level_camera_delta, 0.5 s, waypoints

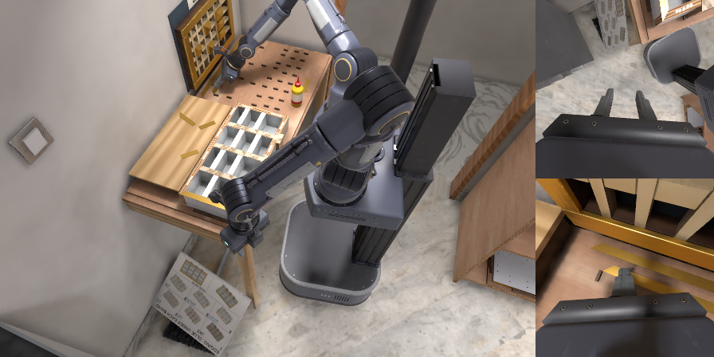R -232 1029 1191, -62 79 -4, -7 0 100, 0. L -62 827 363, 0 100 1, 72 -1 69, 40. Base. Camera 1879, -1 83 56, 100 2 0

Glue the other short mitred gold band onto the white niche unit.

R524502494500466499500 L500500500500500500500 B500500500
